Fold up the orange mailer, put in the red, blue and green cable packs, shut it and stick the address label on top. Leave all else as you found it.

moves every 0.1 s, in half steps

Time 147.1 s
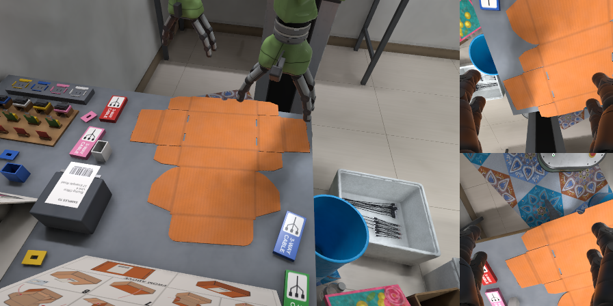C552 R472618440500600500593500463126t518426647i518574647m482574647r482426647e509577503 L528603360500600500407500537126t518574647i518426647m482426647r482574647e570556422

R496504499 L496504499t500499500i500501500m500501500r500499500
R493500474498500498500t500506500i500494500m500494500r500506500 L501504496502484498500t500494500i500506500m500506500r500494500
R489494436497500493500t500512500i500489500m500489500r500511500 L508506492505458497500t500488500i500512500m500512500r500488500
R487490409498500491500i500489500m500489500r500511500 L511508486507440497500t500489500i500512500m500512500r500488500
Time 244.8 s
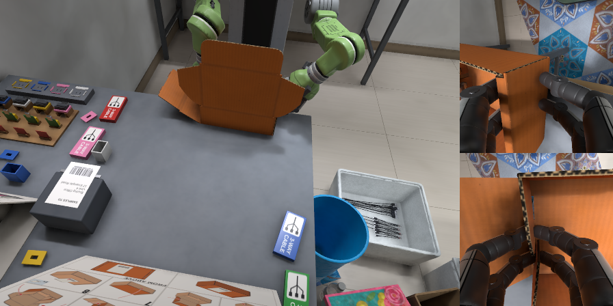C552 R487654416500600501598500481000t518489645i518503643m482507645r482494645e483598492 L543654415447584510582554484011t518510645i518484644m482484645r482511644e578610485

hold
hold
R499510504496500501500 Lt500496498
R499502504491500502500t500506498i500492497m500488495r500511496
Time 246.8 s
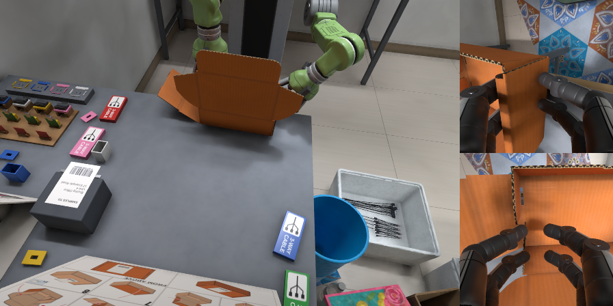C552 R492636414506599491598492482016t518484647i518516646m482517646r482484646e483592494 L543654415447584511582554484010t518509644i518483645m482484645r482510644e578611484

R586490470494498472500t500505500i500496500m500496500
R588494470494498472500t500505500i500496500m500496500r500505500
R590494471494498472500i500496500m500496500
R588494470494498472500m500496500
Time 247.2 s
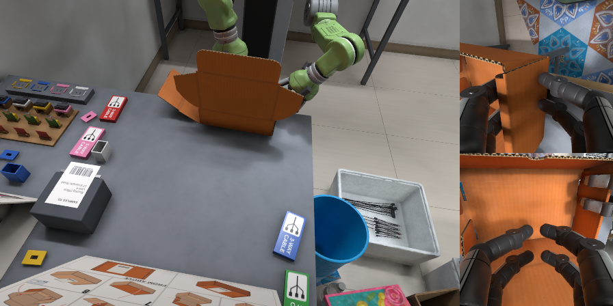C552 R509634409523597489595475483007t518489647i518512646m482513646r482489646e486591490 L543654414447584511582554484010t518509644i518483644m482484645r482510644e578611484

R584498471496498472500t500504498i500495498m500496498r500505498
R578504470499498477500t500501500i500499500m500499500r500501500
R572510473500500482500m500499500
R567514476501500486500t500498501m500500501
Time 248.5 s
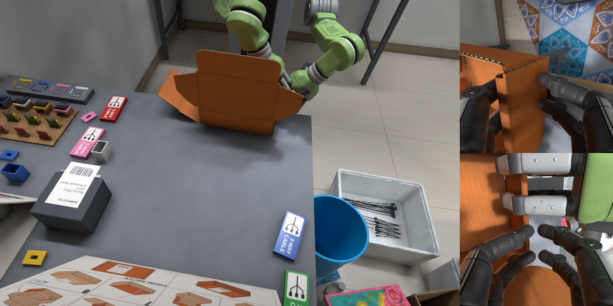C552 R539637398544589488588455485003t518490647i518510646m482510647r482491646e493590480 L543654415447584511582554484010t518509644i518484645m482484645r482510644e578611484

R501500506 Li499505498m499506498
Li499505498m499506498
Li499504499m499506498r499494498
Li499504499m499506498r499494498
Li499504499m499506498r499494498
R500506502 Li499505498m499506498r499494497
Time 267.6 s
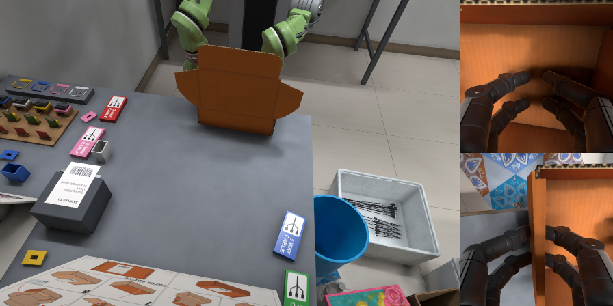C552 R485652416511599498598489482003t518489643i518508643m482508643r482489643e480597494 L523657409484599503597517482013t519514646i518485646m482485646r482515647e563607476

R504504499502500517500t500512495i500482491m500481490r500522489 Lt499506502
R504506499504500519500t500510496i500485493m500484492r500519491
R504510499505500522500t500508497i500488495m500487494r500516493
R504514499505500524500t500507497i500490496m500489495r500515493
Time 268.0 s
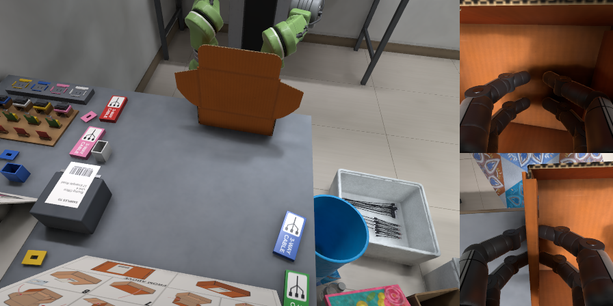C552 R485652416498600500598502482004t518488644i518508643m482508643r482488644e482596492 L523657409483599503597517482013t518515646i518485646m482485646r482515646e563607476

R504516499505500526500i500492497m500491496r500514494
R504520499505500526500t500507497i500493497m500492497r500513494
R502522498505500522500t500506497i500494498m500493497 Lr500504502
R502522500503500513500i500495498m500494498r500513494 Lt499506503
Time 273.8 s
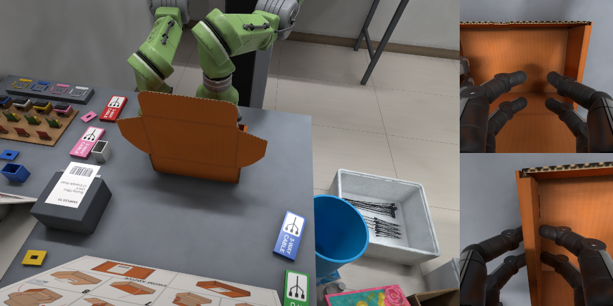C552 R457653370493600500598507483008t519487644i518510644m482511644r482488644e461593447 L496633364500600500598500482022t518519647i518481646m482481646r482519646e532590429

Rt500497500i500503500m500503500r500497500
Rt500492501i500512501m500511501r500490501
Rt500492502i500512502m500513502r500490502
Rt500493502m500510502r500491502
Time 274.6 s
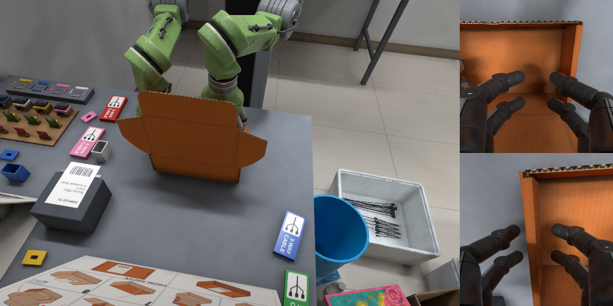C552 R457647370495600500598505483040t519472647i518527647m482528647r482473646e461591447 L501633363500600500598500483032t518525647i518476647m482476647r482524646e534591430

R503408503500500492500t500495500 L583504485
R502430502502500492500 L562504489
R502468502m500501500 L529502496
hold
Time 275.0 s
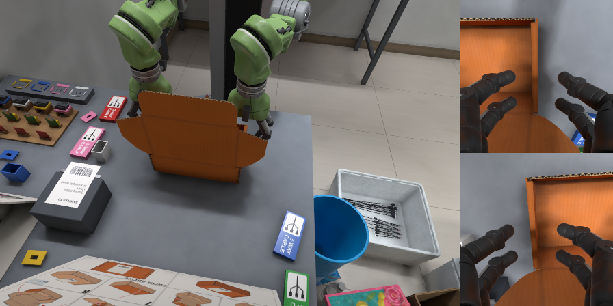C552 R458633370500600500598500483050t519467647i518533647m482532646r482467647e460584446 L513633360499600500598501482049t518532647i518467647m482467647r482533646e540592430

R500502502500500500500
hold
Rm500501500
R484496519t500495500i500506500m500506500r500495500 L529504498500496500500
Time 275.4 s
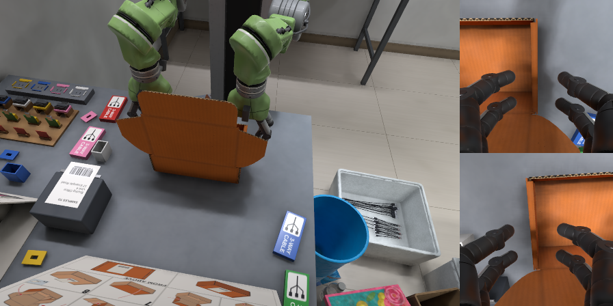C552 R458633370500600500598500482050t519467647i518533647m482533646r482467647e460584446 L513633360500600500598500482049t518533647i518467647m482467647r482533646e540592430

R457490548500498500500 L571506493500492500500
R436494568r500495500 L603506490500490500500
R428504574500498500500 L613506490498488500500
R427516572502496500500 L613508490500488498500
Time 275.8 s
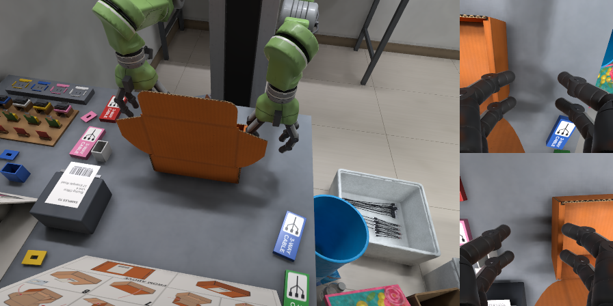C552 R447632382500600499599500484060t519462647i518538647m482538646r482462647e456587457 L532634358499600500599501489050t518533647i518467647m482467647r482533646e548594431

R423524569502496500500 L611508488500488498500
R422526565 L610508485500490498500
R421526562502496500500 L609508487498490500500
R417524562e484526533 L611506490498488500500e525500497
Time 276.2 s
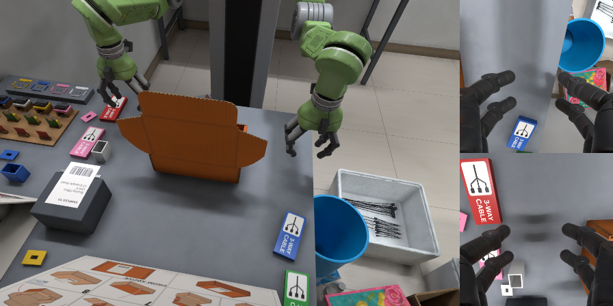C552 R430637395501600500599499486060t519462647i518538647m482538646r482462647e453591467 L555636355499600500600501497050t518533647i518467647m482467647r482533646e558594429

R417522562500496502500 L611506490500488498500e543488491
R421528561e494514519 L611508490500488498500e544488485
R428538558 L611506488500488500500
R449534544 L583506494
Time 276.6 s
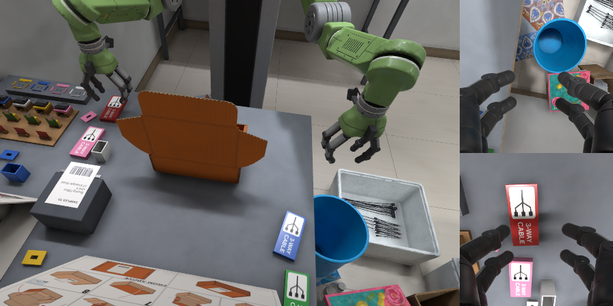C552 R414643408501600500599499488060t519462647i518538647m482538646r482462647e450596474 L578637353499600500600501506050t518533647i518467647m482467647r482533646e567592427

R479516522 L539502498498496498500
R494504507
R500502502
Re497508495
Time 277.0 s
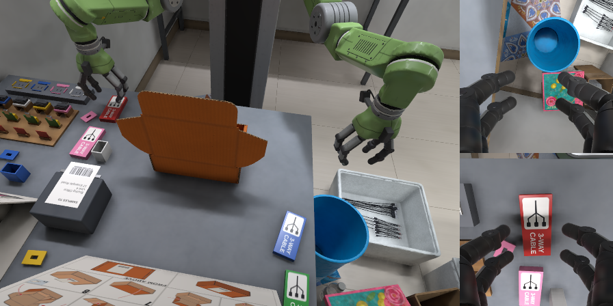C552 R411645410500600500599500488060t519462647i518538647m482538646r482462647e450597475 L583637352500600500600500508050t518533647i518467647m482467647r482533646e569592426

L500502500
R502506500
R502532500
R502554500500498500500 L500500502
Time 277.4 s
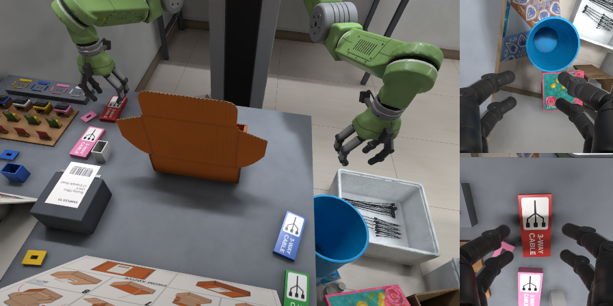C552 R411646410500600500599500488060t519462647i518538647m482538646r482462647e450599475 L584637352500600500600500508050t518533647i518467647m482467647r482533646e569592426

R502554502
R502540502
R500532502
R500526502
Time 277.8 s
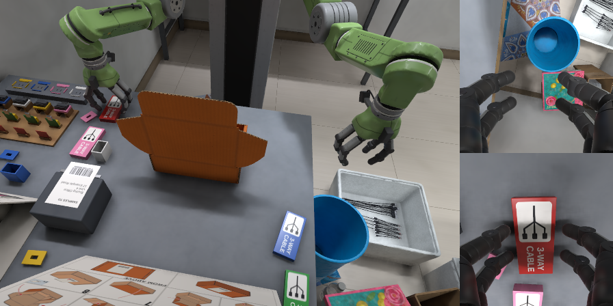C552 R411657410500600500599500489060t519462647i518538647m482538646r482462647e451603476 L583637352500600500600500508050t518533647i518467647m482467647r482533646e569592426

R500516502
hold
hold
Rt500504500i500497500m500497500r500503500
Rt500505500i500495500m500495500r500505500
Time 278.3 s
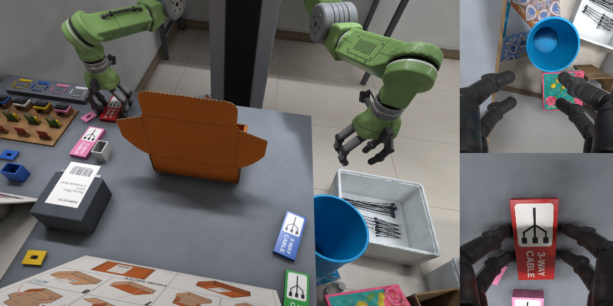C552 R411658410500600500599500489060t519462647i518538647m482538646r482462647e451603476 L584637352500600500600500508050t518533647i518467647m482467647r482533646e569592426

Rt500505500
Rt500505500i500495500m500495500r500505500
Rt500505500i500495500m500495500r500505500
Rt500505500i500495500m500495500r500505500
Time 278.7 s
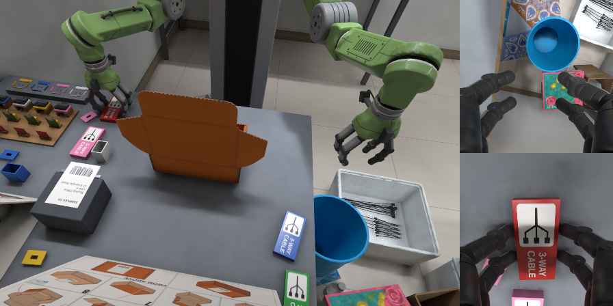C552 R411658410500600500599500489049t519469647i518534647m482533647r482468647e451603476 L584637352500600500600500508050t518533647i518467647m482467647r482533646e569592426

Rt500501500i500494500m500499500r500505500
Rt500505499i500493499m500493499r500507499
Rt500514496i500480495m500480495r500520495
Rt500523492i500469489m500468489r500531489
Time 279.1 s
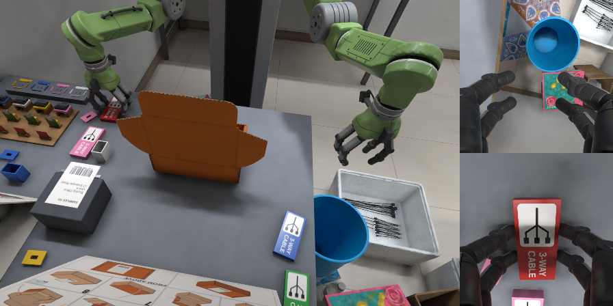C552 R411658410500600500599500489045t519471647i518532647m482531647r482470647e451603476 L584637352500600500600500508050t518533647i518467647m482467647r482533646e569592426

Rt500524491i500466487m500466487r500533487
Ri500467488
hold
Rt500522492
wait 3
R502500502
hold
hold
R500498502
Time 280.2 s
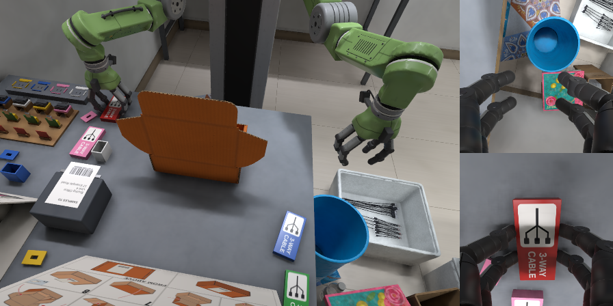C552 R411658410500600500599500489043t519472646i518531646m482530646r482471646e451603476 L583637352500600500600500508050t518533647i518467647m482467647r482533646e569592426

R500480502
R502456502
R509430498e496474491
R519416490e497468487
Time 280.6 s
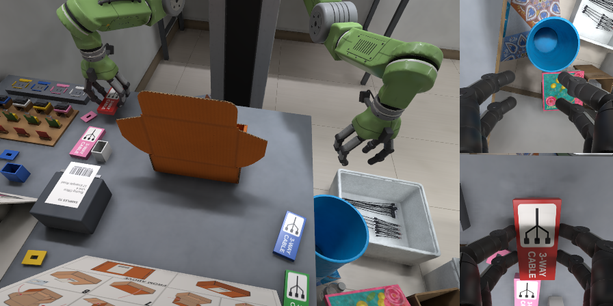C552 R412647410500600499599500489043t519472646i518531646m482530646r482471646e451600476 L583637352500600500600500508050t518533647i518467647m482467647r482533646e569592426

R549430472
R581456458502502498500
R600474454502502498500
R604476453
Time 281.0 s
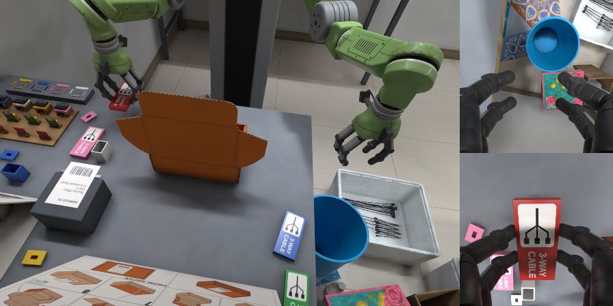C552 R429638401499600500599501488043t519472646i518531646m482530646r482471646e453594472 L584637352500600500600500508050t518533647i518467647m482467647r482533646e569591426

R608478456
R607480458498502498500
R604484453
R603488449500502498500
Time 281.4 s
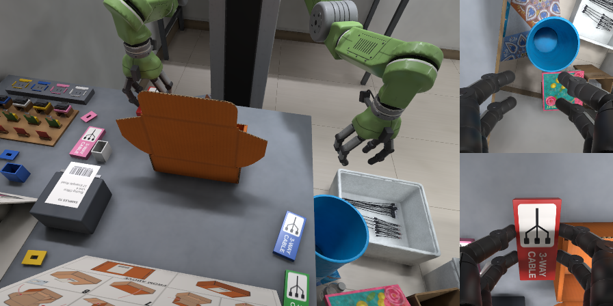C552 R451634391499600500599501487043t519472646i518531646m482530646r482471646e458590467 L584637352500600500600500508050t518533647i518467647m482467647r482533646e569591426

R601490442
R598496437
R595502433
R591506430e533488432
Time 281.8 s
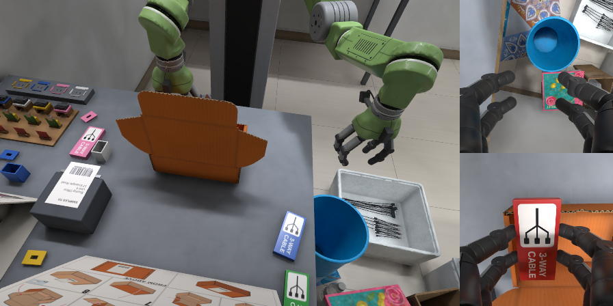C552 R472633378500600501599501486043t519472646i518531646m482530646r482471646e464585455 L584637352500600500600500508050t518533647i518467647m482467647r482533646e569591426

R588518427e536494428 Le500502498
R578528433
R548520459
R516508485
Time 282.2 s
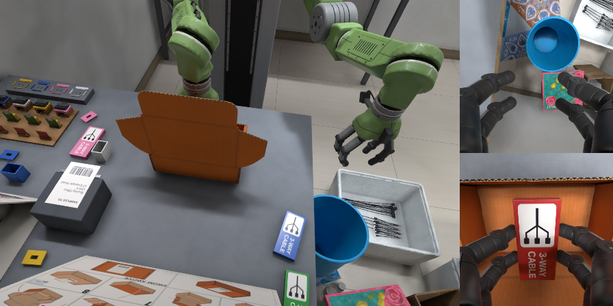C552 R485637367500600502599501487043t519472646i518531646m482530646r482471646e471583441 L584638352500600500600500508050t518533647i518467647m482467647r482533646e569592426

hold
hold
hold
hold
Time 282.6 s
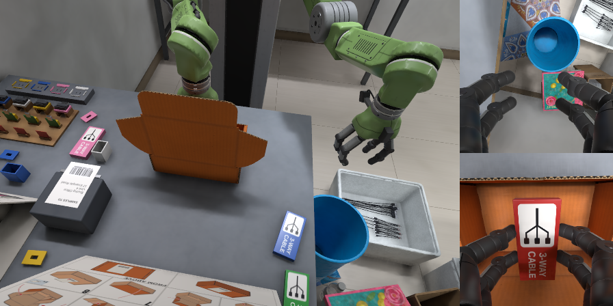C552 R485637366500600500599500487043t519472646i518531646m482530646r482471646e471583441 L584637352500600500600500508050t518533647i518467647m482467647r482533646e569591426

R500504502
R498504502
hold
hold
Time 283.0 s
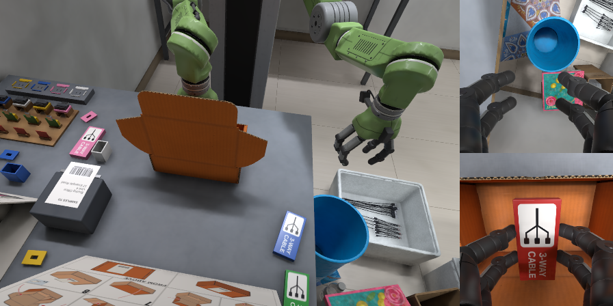C552 R485637366500600500599500487043t519472646i518531646m482530646r482471646e471584441 L584637352500600500600500508050t518533647i518467647m482467647r482533646e569591426

hold
R502536502
R502570502
R500584502
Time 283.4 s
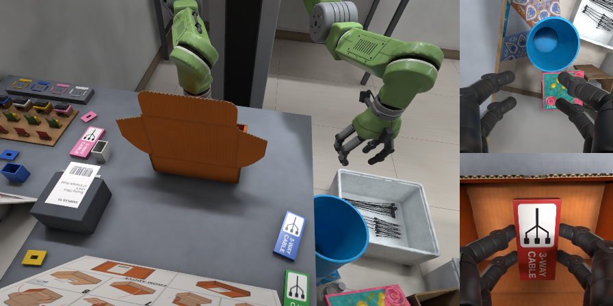C552 R485646366500600501599500487043t519472646i518531646m482530646r482471646e471587442 L584637352500600500600500508050t518533647i518467647m482467647r482533646e569591426

R498576502
R498560502
R500540502
R500520502
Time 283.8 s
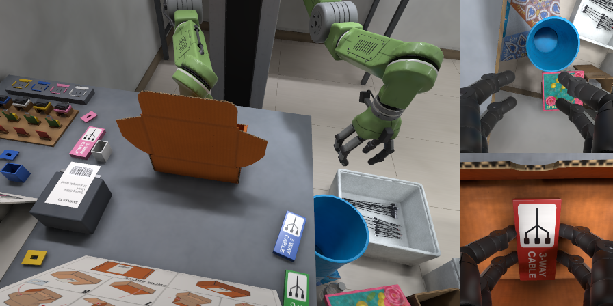C552 R485657366500600501599500487043t519472646i518531646m482530646r482471646e471591442 L584637352500600500600500508050t518533647i518467647m482467647r482533646e569591426

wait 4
R500500502
hold
hold
R500500502
Rt500511497i500483495m500482495r500517495
Rt500501500i500499500m500499500r500501500
Rt500499500i500501500m500501500r500499500
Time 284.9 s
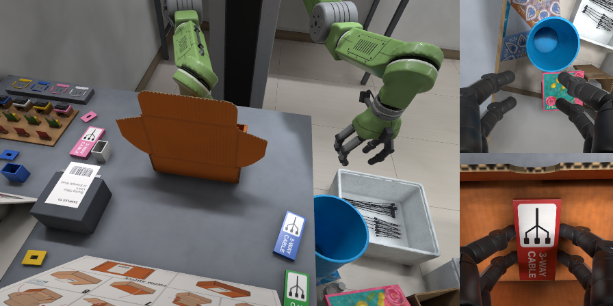C552 R485658366500600500599500487044t519471646i518532646m482531646r482471646e471592442 L584637352500600500600500508050t518533647i518467647m482467647r482533646e569591426

R500500502t500499500i500501500m500501500r500499500
Rt500499500i500501500m500501500r500499500
Rt500498500i500502500m500502500r500498500
Rt500492500i500506500m500507500r500493500
Rt500492500i500506500r500493500
